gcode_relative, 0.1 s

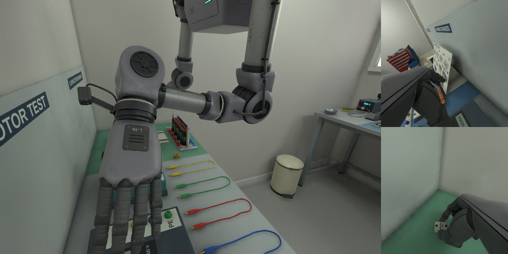R 405 -469 47, 43 8 -90, 10 -99 -4, 3, tips 13 33 124, 22 59 125, 5 43 66, -12 41 59, -27 38 54. L 356 349 275, 20 -1 -98, -9 -100 -1, 96, tips 15 12 123, 26 -105 124, 5 -106 125, -16 -106 122, -40 -102 103. Base. Camera 323 573 499, -33 -86 -39, -94 35 2

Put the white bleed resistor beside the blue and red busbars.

T1 G91 G1 X-12.3 Y-8.2 Z7.4 A-0.6 B2.7 C2.4 S0.0
T1 M100 (middle) 0.0 0.0 -0.9
